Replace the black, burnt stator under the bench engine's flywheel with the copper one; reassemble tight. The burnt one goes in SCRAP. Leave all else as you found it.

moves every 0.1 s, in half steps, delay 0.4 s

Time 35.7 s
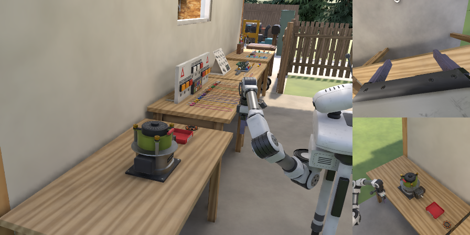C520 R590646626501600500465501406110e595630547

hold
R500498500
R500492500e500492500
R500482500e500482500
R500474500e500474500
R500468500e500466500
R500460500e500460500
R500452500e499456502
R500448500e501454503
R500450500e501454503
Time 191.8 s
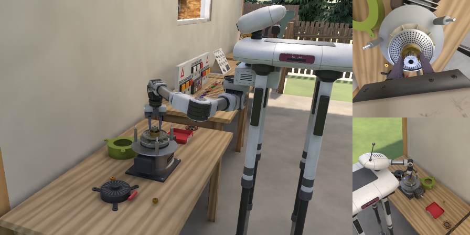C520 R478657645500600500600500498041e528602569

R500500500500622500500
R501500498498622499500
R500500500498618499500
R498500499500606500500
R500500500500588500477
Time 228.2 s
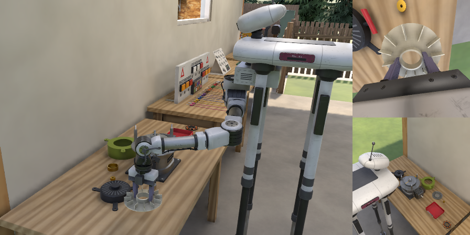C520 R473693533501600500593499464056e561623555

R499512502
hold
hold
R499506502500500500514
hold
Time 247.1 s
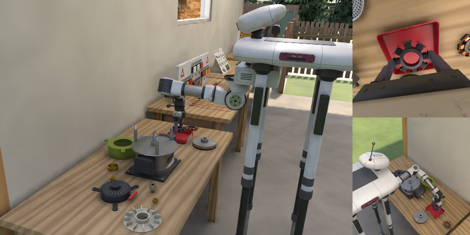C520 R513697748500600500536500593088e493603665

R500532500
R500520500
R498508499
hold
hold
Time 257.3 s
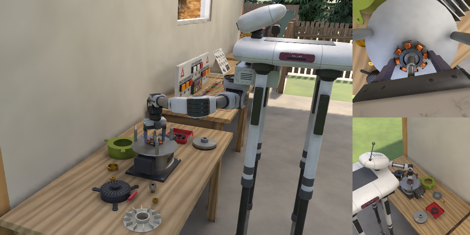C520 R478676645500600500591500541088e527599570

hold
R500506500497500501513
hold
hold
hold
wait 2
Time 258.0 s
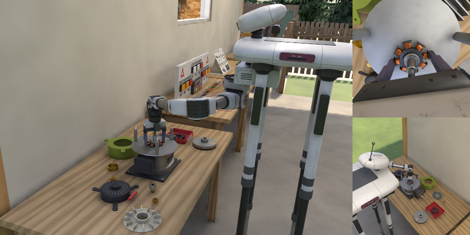C520 R478678645500600501591499541088e527601570

R503488499
R500472500
R500444500
R500412500
R506392506
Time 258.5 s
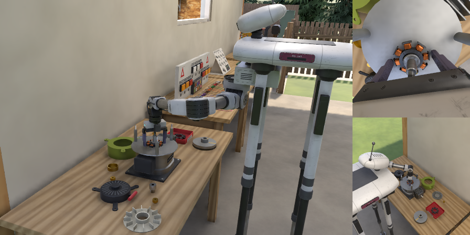C520 R478679645500600500591500541101e526601570

R516384516500504500500
R533404540501512498465e498458512
R557438571501520498500e477472526
R577476594498526499500
R583506600498528499500
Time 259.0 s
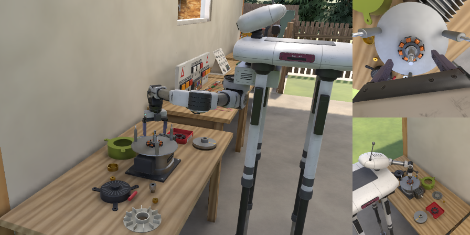C520 R479661646500600500591500541101e529591570

R583524600500528500500
R584536599503528499500
R584542597503526499500
R585548595501524498500
R584550590500524500500
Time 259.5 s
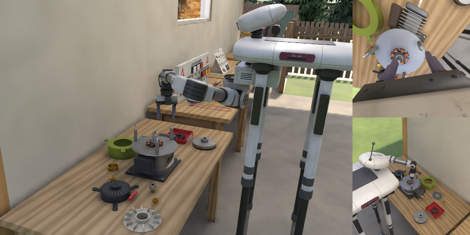C520 R494647664500600499597501524066e522583578

R585554588500524500500e431524616
R586558585503524499500
R587560581503524499500
R586564578502524501500
R585570576500524500500
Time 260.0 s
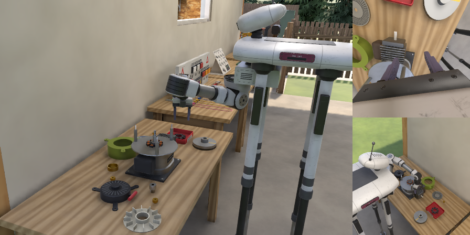C520 R517659689500600499600500500066e503584601

R583576569501522498500
R576580563503520499500
R562576549503516499500
R540562532502512501500
R520542517500506500500
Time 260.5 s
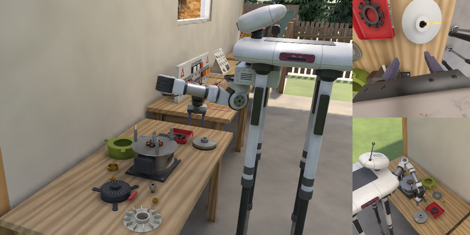C520 R540676710500600499598500478066e491593637

R506522506
R501510503
R500504500
hold
R500500500
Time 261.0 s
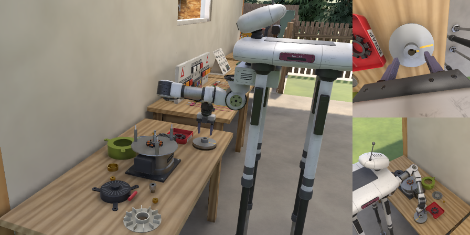C520 R554693721500600500594500465066e491605661

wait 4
R500514500
R501528498
R501538498
R500540500
R499532502
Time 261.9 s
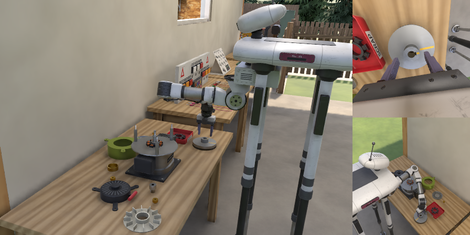C520 R554695721500600500594500466066e492606662

R497522501
R500510500
hold
R500500500
R498500499500498500468
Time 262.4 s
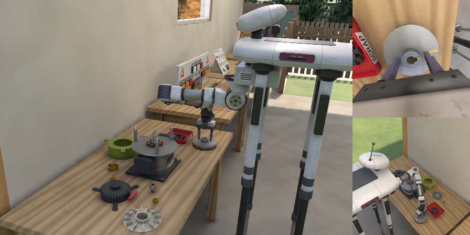C520 R555704721500600500594500465066e492612663

hold
R500500500
hold
hold
hold
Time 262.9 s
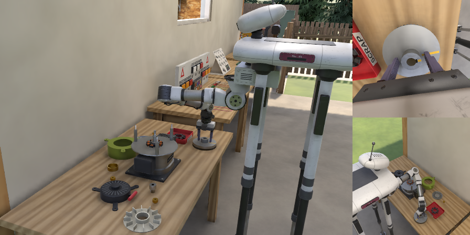C520 R554705721500600500594500466066e492612663

hold
hold
hold
hold
R500480500
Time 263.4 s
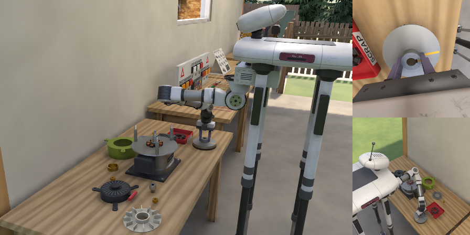C520 R554705721500600500594500466044e492613663

R499456497
R494414494
R485378487502502501500e494430454
R470364476
R457370463
R442380452
R432388444499500502500
R424398436
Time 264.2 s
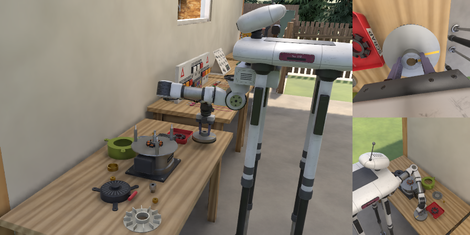C520 R553690720500600500594500466044e491603658

R420408430
R413418424
R411424419
R409432412
R408440407
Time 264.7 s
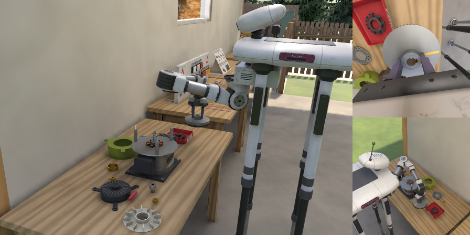C520 R537659707500600500594500466044e494586628

R409448403500500500500
R408454401
R409462397
R408472395499500502500
R411488393
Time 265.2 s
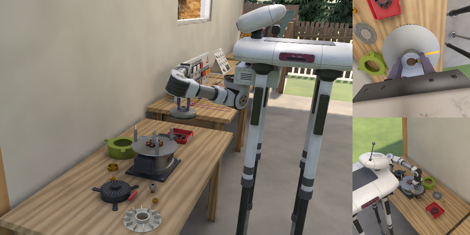C520 R514641686500600500594500465044e507584594

R414506396e555500455
R429536414e545500464
R447556437e524520478
R471554465e508530488
R488538486e501520496
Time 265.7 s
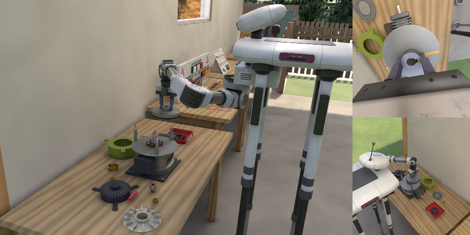C520 R490635659500600500593500464044e523591575

R499516497500500500500e497508501
Re497504501
hold
hold
R500508500
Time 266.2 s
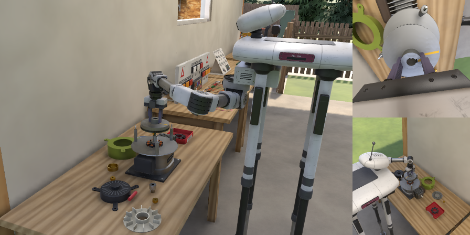C520 R478647645500600500594500465044e529595569

R498522499
R500532500
R500532500
R502534501
R500536500
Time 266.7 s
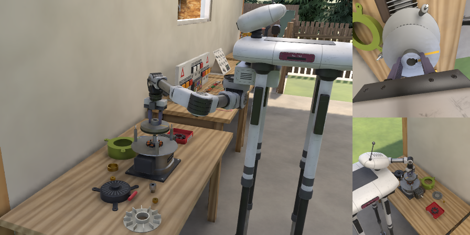C520 R478649645500600500594500465044e529596569

R500538500
R500536500
R500534500
R500530500
R501518498
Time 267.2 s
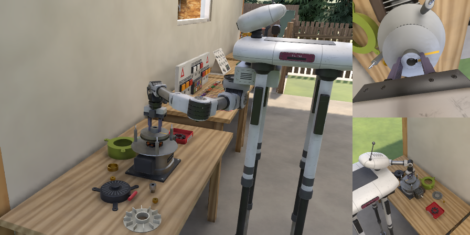C520 R478660645500600500594500465044e528602568

R501508498
R500504500
hold
hold
R500510500500500500516
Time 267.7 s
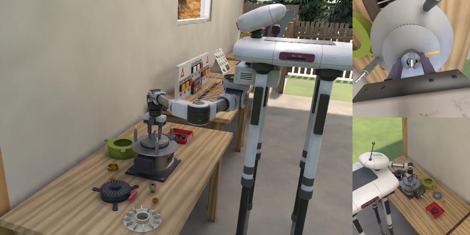C520 R478670645500600500594500465044e528606568

hold
hold
hold
hold
R503502499
